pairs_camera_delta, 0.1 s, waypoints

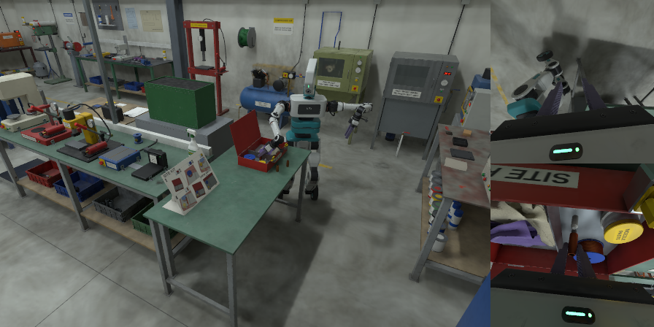R 128 -71 2439, -55 47 69, -55 42 -72, 21. L 905 -247 2562, -29 80 53, -20 49 -85, 50. Base. Camera 1219, 0 -87 -50

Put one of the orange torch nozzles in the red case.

R: position x=+0 y=+11 z=+5 rotation rx=-0.2 ry=-0.4 rz=-0.1 grip=-21 | L: position x=+1 y=+0 z=+0 rotation rx=+0.3 ry=+0.3 rz=+0.2 | base forward=+0 left=+0 turn_left=+0.0
